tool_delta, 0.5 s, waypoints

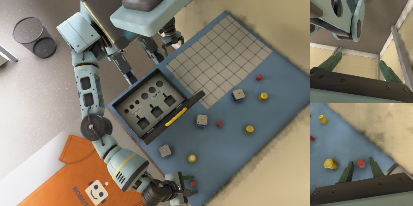R 80 998 -7, 69 72 13, 19 -1 -98, 45. L 38 1284 769, 22 83 -51, 86 8 51, 110. Base. Camera 1829, -7 94 32, 100 7 0

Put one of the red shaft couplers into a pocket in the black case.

R500500500500500500455
